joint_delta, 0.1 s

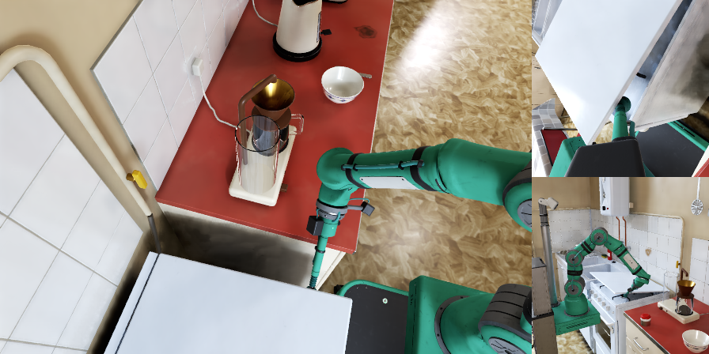R joints 27 5 35 102 -114 -85 117, 443 19 37, -3 73 -69, 55 -56 -62, 40. Torso joints 507. Camera 523 209 900, 11 -48 -87, -96 -26 3

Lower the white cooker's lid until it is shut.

R501515523490493534428500
